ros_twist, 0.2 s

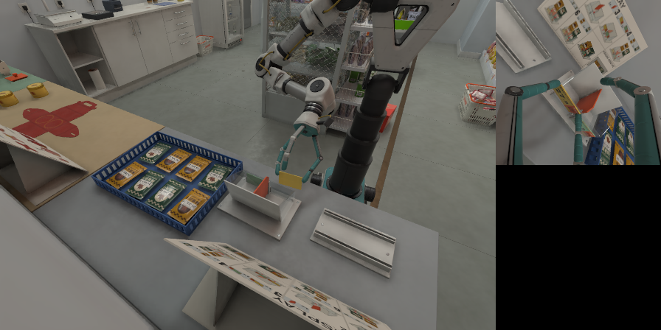R 516 -237 119, 84 -9 -53, 10 -94 32, 92, tips 0 -49 200, 50 29 200, -44 25 201. Base. Camera 1026 -154 617, -68 -29 -68, -37 93 -3

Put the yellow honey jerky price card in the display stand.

twist: {linear: {x: -0.003, y: -0.035, z: -0.004}, angular: {x: -0.02, y: -0.05, z: -0.01}}
gripper: {position: 0.077}
thumb: {thumb_x: 0.000, thumb_y: 0.000, thumb_z: 0.000}
index: {index_x: 0.000, index_y: 0.000, index_z: 0.000}
middle: {middle_x: 0.000, middle_y: 0.000, middle_z: 0.000}
cmd_vel: {linear: {x: 0.000, y: 0.000}, angular: {z: 0.00}}
